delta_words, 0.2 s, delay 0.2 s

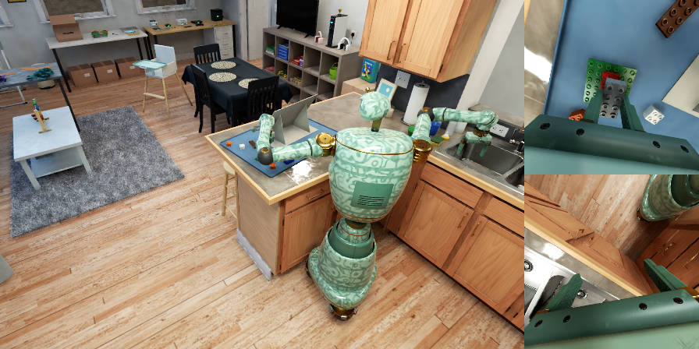R 1149 917 1417, 0 100 0, -99 0 12, 110. L 31 1039 1622, 0 100 0, 59 0 81, 31. Base. Camera 1098, 0 60 80, 100 0 0

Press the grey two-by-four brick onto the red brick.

R right 0 L left 7 down 8 near 5 tipnear 1 close 10 B500500500
